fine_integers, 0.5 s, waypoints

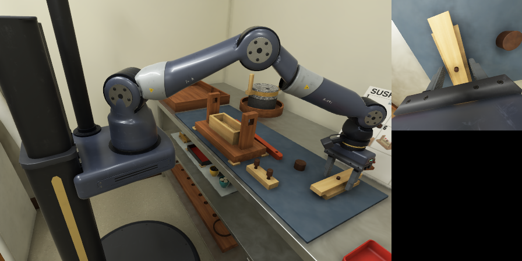R 557 -413 39, 0 0 -100, 11 99 0, 60. Base. Camera -109 -616 471, 49 74 -46, 84 -54 2
55725,-41280,3920,-1761,-31362,-6,6025,0,0,0

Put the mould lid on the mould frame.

55727,-41283,3925,-1711,-31397,47,152,-2,10,0
